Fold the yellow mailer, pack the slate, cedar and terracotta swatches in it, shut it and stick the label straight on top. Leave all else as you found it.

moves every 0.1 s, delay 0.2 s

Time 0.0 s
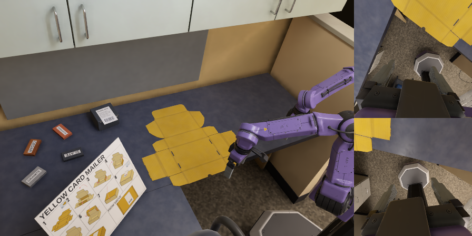C545 R666750491500600500567500574094e740670522 L588746430500600500567500574094e666663421

hold
R506501512 L498510513504502498500e488497491
R515503532 L495526533510505496500e470498486
R518504538 L496537555514507495500e464502491
R513503531 L501539572514506497500
L512534580511503501500
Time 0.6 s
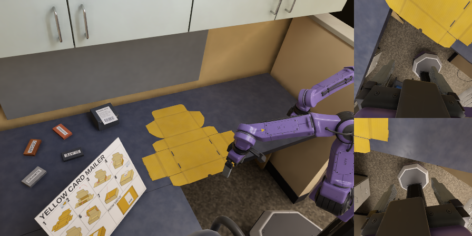C545 R669750496500600500567500574094e742671524 L587750434503600505569495572094e664663420

L524527581508500504500e499505510
L536522577505498507500e507500504
L546518574503497508500e510497500
R501500500 L553516571501497509500e515497502
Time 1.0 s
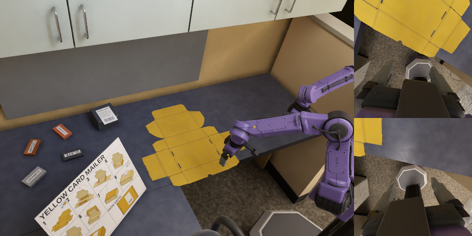C545 R671751502500600500567500574094e748673527 L591761457503599515571487569094e657665422

L559514568500496509500e519500506
L563513565499496510500e522503511
L562511559499496509500e523505514
L548507543499497507500e518504512
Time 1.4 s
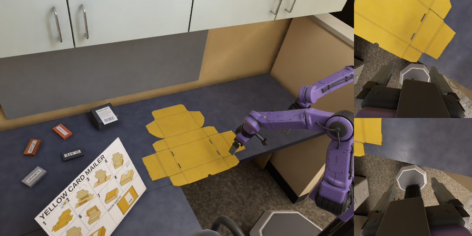C545 R671751502500600500567500574094e748673527 L606766478494599515570493571094e661664423

L529504526500498504500e510503507
hold
hold
hold
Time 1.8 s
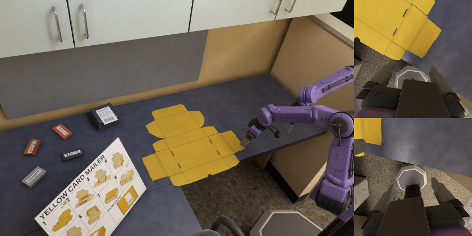C545 R671751502500600500567500574094e748673527 L621768491486598514568500574094e667666426

hold
hold
Le492498496
L500500499e480497490
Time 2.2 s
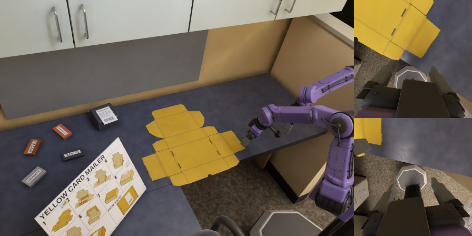C545 R671751502500600500567500574094e748673527 L621768491486598514567499574094e667666426

Le468496484
Le461497481
Le457499479
L500500500e455502479
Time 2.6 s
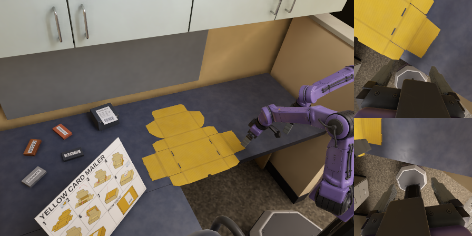C545 R671751502500600500567500574094e748673527 L621768491486598514567499574094e663665424

Le454506479
Le453509479
Le453513480
L502500503e464512487
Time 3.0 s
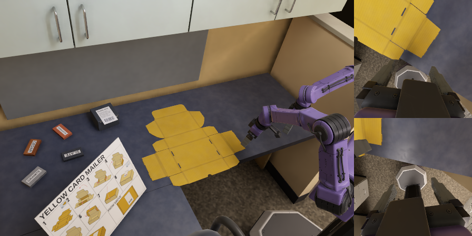C545 R671751502500600500567500574094e748673527 L621768491486598514568499574094e650665418

R500499500 L506501506500499501500e480509496
L507501507e494505503
hold
hold
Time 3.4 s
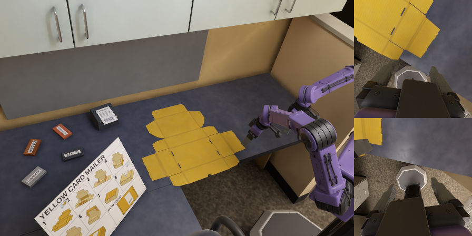C545 R671751502500600500567500574094e748673527 L622768492485598514567499574094e638669414

hold
hold
B500500501
R500500500 B501500507
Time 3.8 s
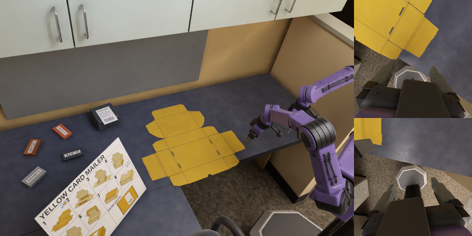C545 R671751502500600500567500574094e748673527 L623768493485598514567500574094e638669415

B503500517
B505500529
B506500541
R498500499 L499500499 B507500551
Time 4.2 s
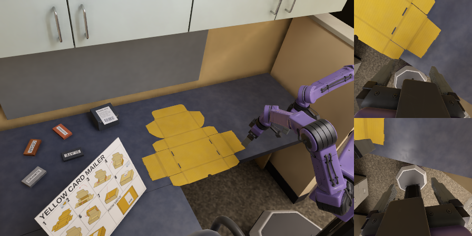C545 R670751501500600500566500575094e746673528 L622768491484598514566500576094e638669414

L499500498 B509501560
B510501567
B511501574
B512501578
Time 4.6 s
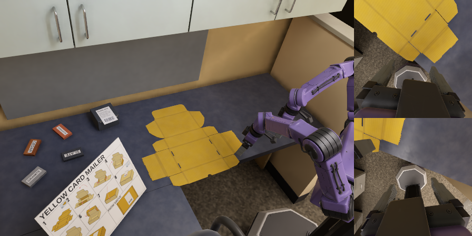C545 R655751493500600500553500585094e729673531 L609768476483598511553500585094e638669404

R500500499 B513501583
B513501585
B513501586
B513501584
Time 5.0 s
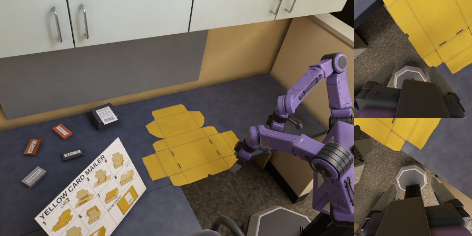C545 R637751478500600500533500594094e702673532 L596768451481598507532500595094e640669388

B512501581
B512501577
B511501572
B510501565
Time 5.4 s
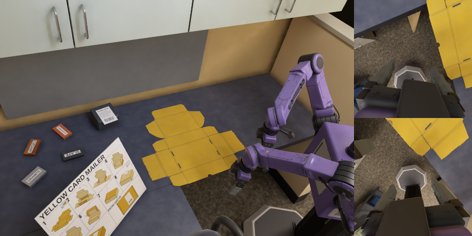C545 R623751459500600500510500600094e672673526 L589769423480598502510500600094e647669371

B508501556
B507501546
L501499501 B506500536
R500500501 B504500525
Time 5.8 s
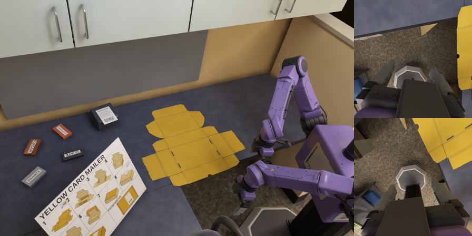C545 R615751444500600500494500600094e651673517 L588769404480598499493500600094e655669360

R500500502 L500500502 B502500514
B503500504
B509500495
B519500487
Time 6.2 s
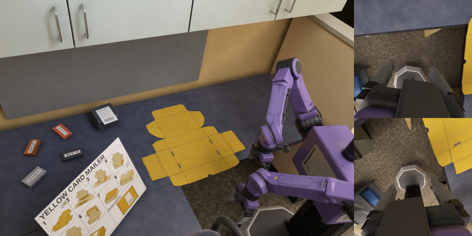C545 R613751437500600500486500599094e642673512 L589768394480598497485500599094e659669356

B531500479
L497502500 B542499473
B550499466
B557498462
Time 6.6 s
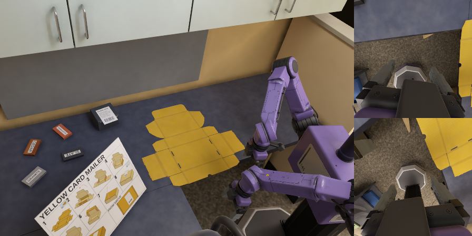C545 R605750439500600500489500599094e638673513 L579768397479598498489500599094e650669357

R500500501 L499500501 B564498459
L499500501500501500500 B569497457
B572497456
B573497455
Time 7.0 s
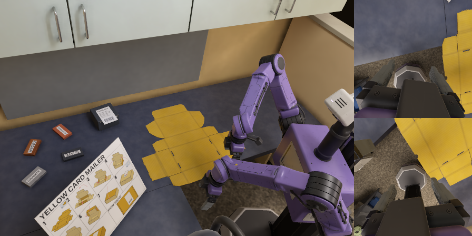C545 R586750447500600500499500600094e624673518 L557768408479598500498500600094e620669361

B573497456
B570497457
B566497459
B560498463
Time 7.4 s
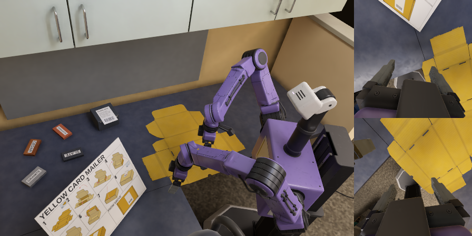C545 R556751461500600500513500599094e607673525 L522768427480598503513500599094e583669370

B553498468
B545499473
B535499479
B525499485
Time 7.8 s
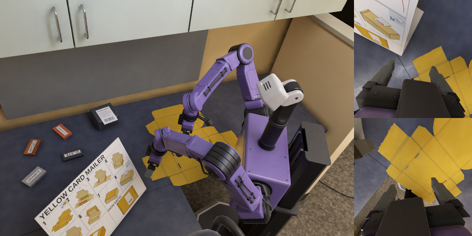C545 R537751475500600500523500597094e593673533 L499769444480598505523500597094e553669381

L502499499 B514500492
R502499499 B504500494
B498500487
B496500470
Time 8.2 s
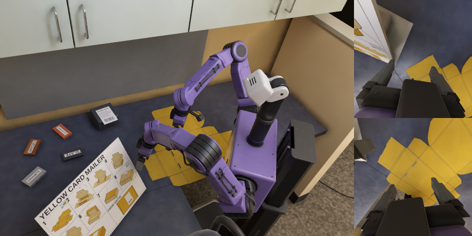C545 R529751480500600500527500596094e587673537 L490769451480598506527500596094e539669388

B496500453
R500500503 L500500502 B495500439
B494500430
L501499501 B493500425
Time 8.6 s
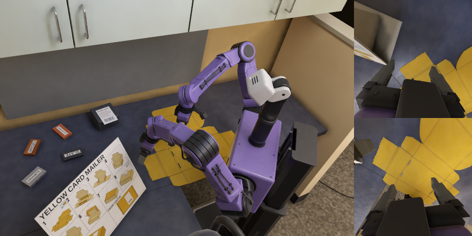C545 R536751487500600500536500593094e595673539 L494769462481598508536500593094e537669393

B493500424
B494500427
B495500433
B495500444
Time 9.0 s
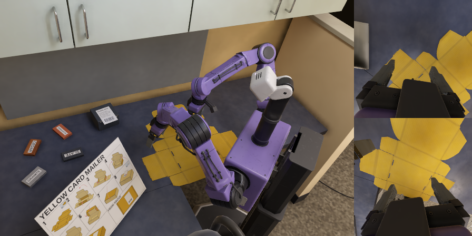C545 R549751500500600500552500585094e619673539 L503768482483598511552500585094e533669408

B496500458
B497500474
R499500498 L499500498 B497500488
B488500489
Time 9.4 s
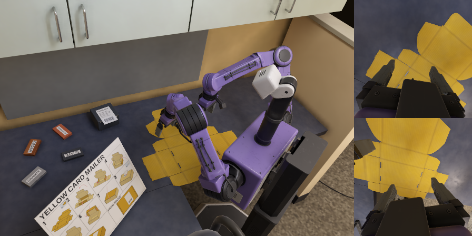C545 R563751510500600500566500575094e638673536 L515768500485598514566500575094e531669421

B473500478
B457501462
L505496498 B448502452
R505498499 B447502451
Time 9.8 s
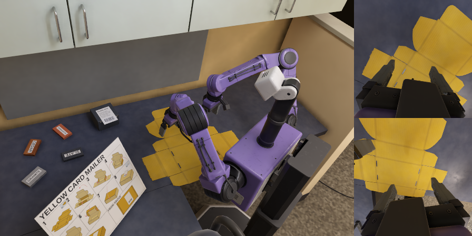C545 R568751509501600500568500573094e646673532 L520769501486598514569500573094e534669422

B454502458
R497501501 L497502501 B466501470
B483500485
R497501501 L498502501
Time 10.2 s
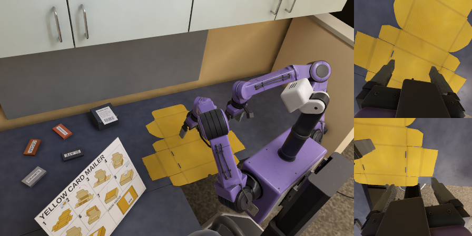C545 R595750499499600500577500564094e673673513 L546768497487598516577500563094e548669418

hold
hold
L500499499
hold
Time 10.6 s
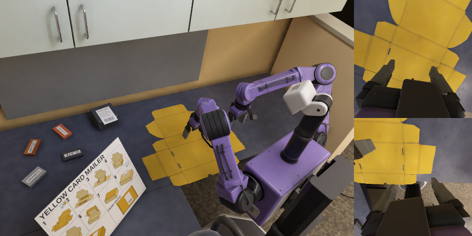C545 R598751497500600500579500561094e679673509 L550769497488598516579500561094e551669417

hold
hold
hold
R500504500e500504500 L500504500e500504500
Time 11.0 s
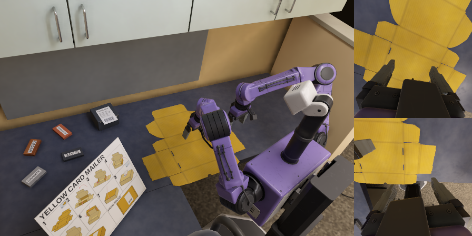C545 R599751497500600500579500562094e678673509 L550768497488598517579500561094e551669417

R500512499e500512500 L501512499e500512500
R500522500e500521500 L500522500e500521501
R500531500e499527501 L500531500e500528502
R500534500e499530501 L500535500e500530503
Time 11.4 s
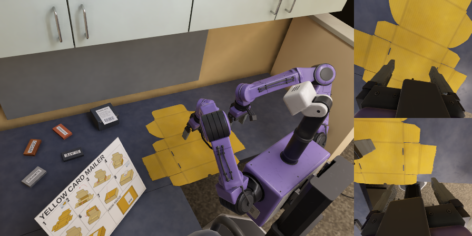C545 R599752497500600500579500562094e678673509 L550770497488598517579500561094e551670417

R500533500e499530501 L500533500e500530502
R500527500e501529500 L500527500e500529499
R500518500e502523499 L500517500e500522497
hold
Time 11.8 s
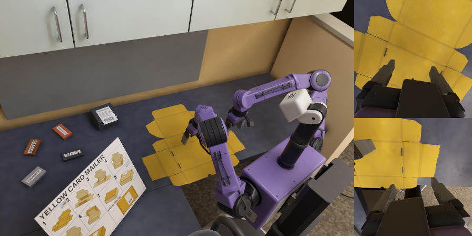C545 R598762497500600500579500562094e678682509 L550780497488598516579500561094e551678418

hold
hold
hold
R488503519498492500500 L507490485499513503500
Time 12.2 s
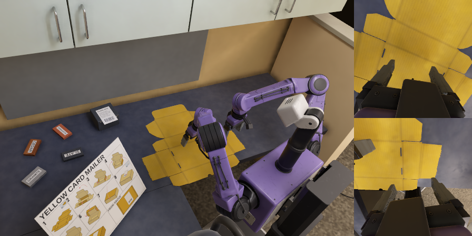C545 R598766497500600500579500562094e678687509 L550783497488598517579500561094e551684417

R476506538497484500500 L516482472498526507500
R466509556495476500500e474530529 L530483466504534508500
R461510563495472500500e469535531 L541495470510533507500
R460512565496470501500e466538529 L547515482516525504500
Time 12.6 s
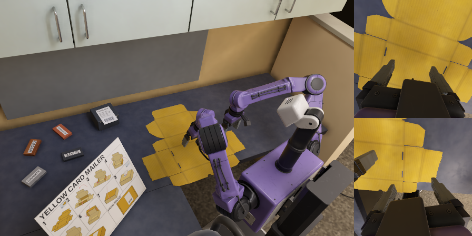C545 R595766503500600498573501568094e677689511 L552780492486597518587503550094e551682414

R459513566496469502500e462539524 L547528492518517502500
R458515566497468502500e459540519 L536528497514510500500
R457516565498466503500e455542515
R456519563499465503500e451543509
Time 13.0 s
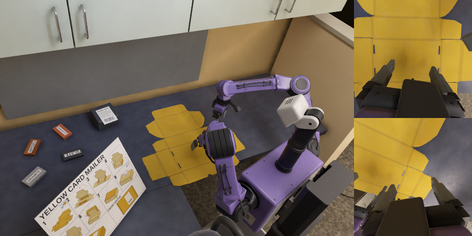C545 R583769522501600493549506587094e667700520 L565784487488593536597502526094e556677405

R455522561500465503500e446546503
R456525557501465503500e443548496 L500502499501500499500
R459528552501467503500 L500501500
R465533542502471503500
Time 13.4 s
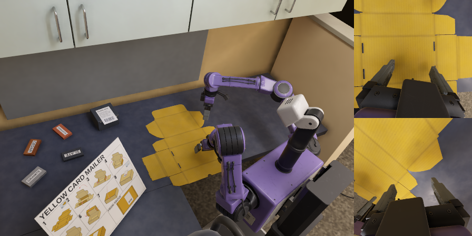C545 R570775542502600491515509598094e652713524 L569787486490591541597500523094e563676407

R472536532502477502500
R482529520502485502500
hold
hold
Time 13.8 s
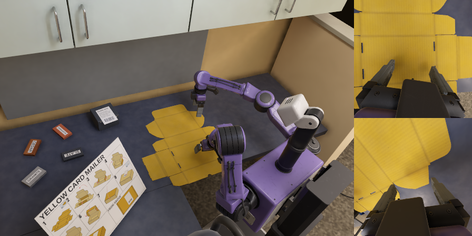C545 R560785555502600492485508599094e635727520 L569787486490591541597500523094e564675407

hold
hold
hold
R499503501 L500511501
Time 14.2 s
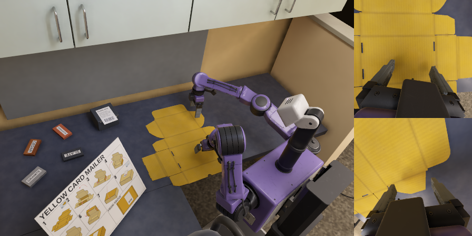C545 R559787557501600493481507598094e630732518 L569787486490591541597500523094e564676407

R499505502 L500522502e515505521
R500510502 L500525502e519505524
R500514501 L500522502e518505521
R501516500 L500516501e516504515
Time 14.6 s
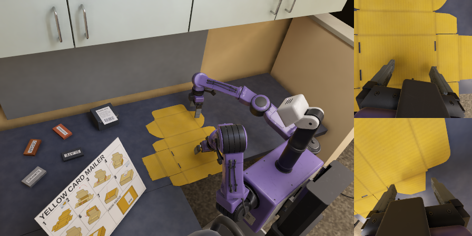C545 R558788557501600493481507598094e630732518 L569789486490591541597500523094e565676410

R501516499 L500512499e515503512
R501511499 L500508499
hold
hold
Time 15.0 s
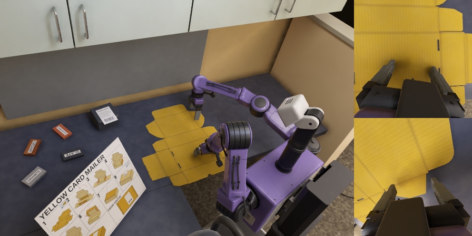C545 R559793557501600493481507598094e630734518 L569795487490590542597500523094e570677415

hold
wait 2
R500505499 L500508499
R501508497
R502509495 L500508500
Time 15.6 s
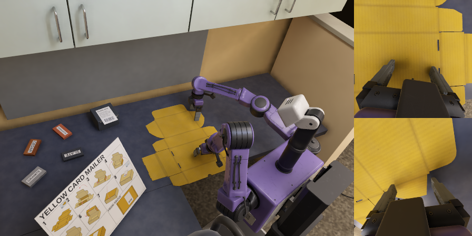C545 R559794557501600493481507598094e631735518 L569795487490590542597500523094e572677415

R503507494
R503504494 L499508500499499500500
R503502493 L499508501
R503502494
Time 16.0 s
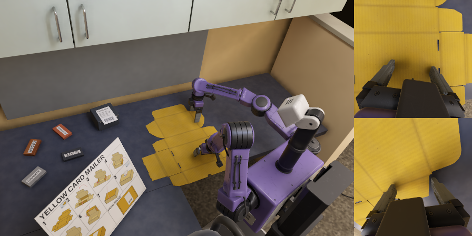C545 R559796555501600493481507598094e632734520 L569795487490590542597500523094e572677415

R503502494 L499508502499498500500
hold
L498508502
R500501494498499499500
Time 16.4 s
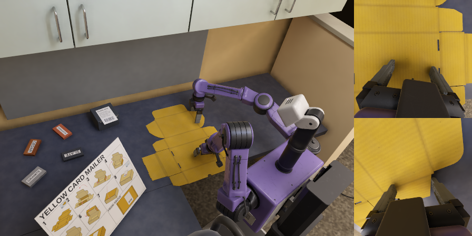C545 R560796554500600495481505598094e635732522 L569795487490590542597500523094e571677415

hold
R500501494 L498508502500498500500
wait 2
R499500495
R499497496
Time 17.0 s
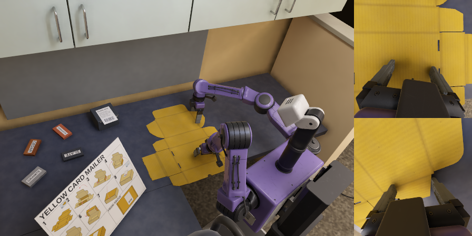C545 R561796554501600495481505598094e636732522 L569795487490591541597500523094e570677415

R499494496497499502500
R499491496497500505500
R499488495495501511500
R499486494495502516500
R499484493494504519500e545492522
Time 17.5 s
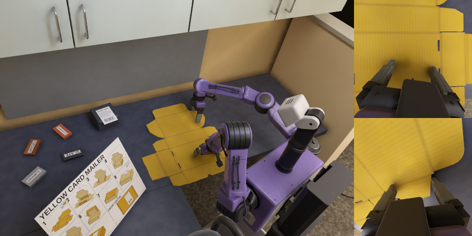C545 R561795554499600495481505598094e637731522 L569795487490591541597500523094e570677415

R499482492494505520500e546492520
R500481490494505518500e542493516
R501479489495504515500e536493512
R503477488495502509500e527494507
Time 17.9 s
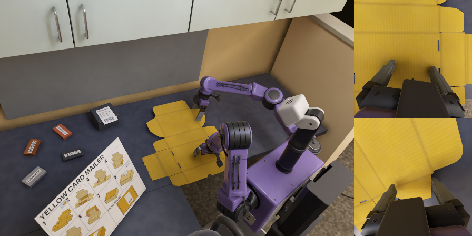C545 R560790554481598492484505599094e649728528 L569795487490591541597500523094e570677415

R504476487495500504500e517493503
R506475485495497501500
R507475483494495499500
R508476482493493498500
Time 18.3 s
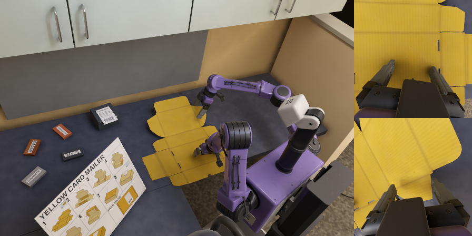C545 R561783552467594490487506599094e658725531 L569795487490591541597500523094e570677415

R509476480493492498500
R510478479492492497500
R511479477491492497500
R514481472490490497500
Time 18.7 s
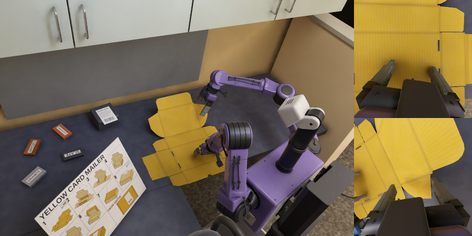C545 R563774548468593485482510598094e661722530 L569795487490591541597500523094e570677415

R518484467489487496488
R520493464489485496500
R519507464489483495469e507509504
R514528472492485496500 L499508502499499500500
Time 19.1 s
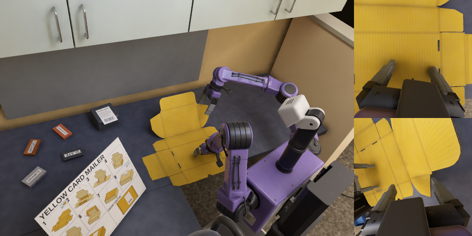C545 R567768542470593477476516596094e663719530 L569795487490590541597500523094e570677415

R508538486497489499485 L499508501
R503544495502493501500
R499545503506496503480 L499508501500500500500
R495536509512498506500
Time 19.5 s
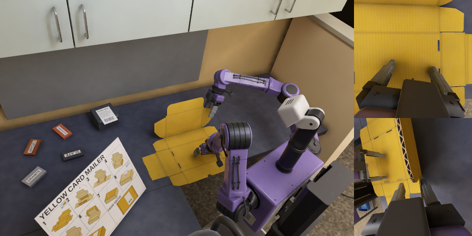C545 R572771532478591465461524589044e666722531 L569795487490591541597500523094e570677415

R493525513517499508476
R493513512515500508500
hold
L499508501
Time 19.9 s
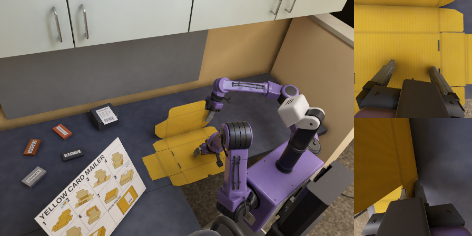C545 R572781534474593475458513590010e668725533 L569795487490591541597500523094e570677415

hold
hold
hold
hold
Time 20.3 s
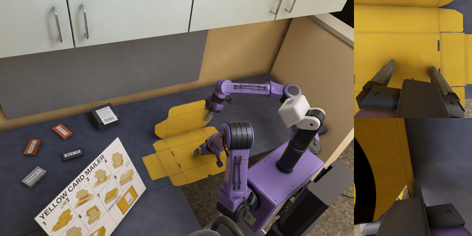C545 R571781535470594482457504590007e670724533 L569795487490590542597500523094e571677415

R501493498e504498500
R504477493501501500500e508491498
R507465488
R510459482
R512463476500500500500
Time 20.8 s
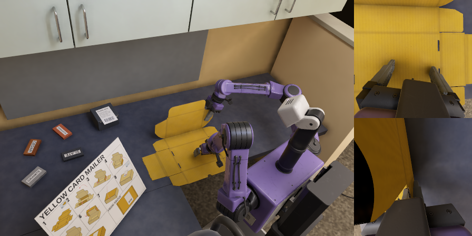C545 R571780535470594483458503591007e670724532 L569795487490590541597500523094e571677415

R514468472
R515475469500499499500
R517481466500499499500
R518489463500499500500e517493497
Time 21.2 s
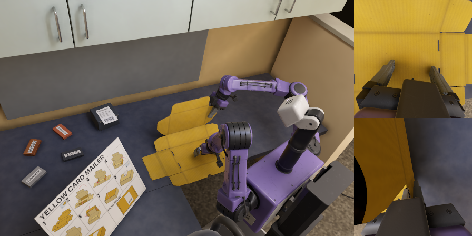C545 R574768529469594486459500591007e675718531 L569795487490590541597500523094e570677415

R519495462500499500500
R519502462501499500500
R519509463501499500500
R518516465502499501500 L499507501
